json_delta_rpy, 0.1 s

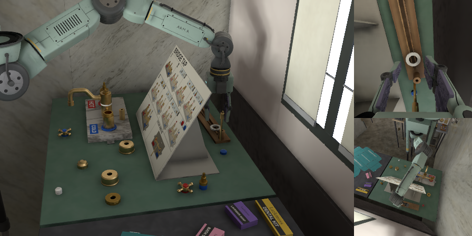R 863 41 830, 0 0 -100, 99 -16 0, 51. Base. Camera 427 -1116 1456, 22 86 -46, 97 -24 2

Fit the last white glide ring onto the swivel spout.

{"arm": {"position": {"x": 0.2, "y": 0.5, "z": -1.8}}}
